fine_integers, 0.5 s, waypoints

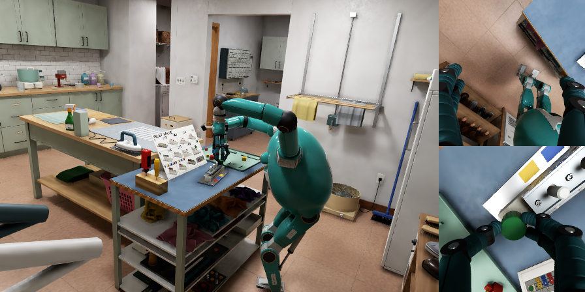R 447 -141 915, -5 5 -100, 78 63 -1, 26, tips 0 -21 145, 12 20 146, -12 24 146. L 397 426 1156, 0 -1 -100, 35 -94 1, 126, tips 0 75 145, 12 -74 147, -12 -74 147. Base. Camera 198 1747 1597, 14 -95 -29, -98 -16 7
44734,-14097,91456,-13296,-27702,-358,2595,0,-2124,14538,1152,1953,14608,-1151,2409,14591,39677,42571,115610,30870,5520,32,12610,0,7514,14544,1152,-7407,14653,-1152,-7408,14653,0,0,0

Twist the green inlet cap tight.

45193,-14211,91343,-26651,-16031,-778,1096,0,-212,13790,1152,625,14154,-1152,999,14214,39777,42543,115620,30875,5525,26,12610,0,7514,14545,1151,-7409,14653,-1151,-7409,14653,-4,-12,-4
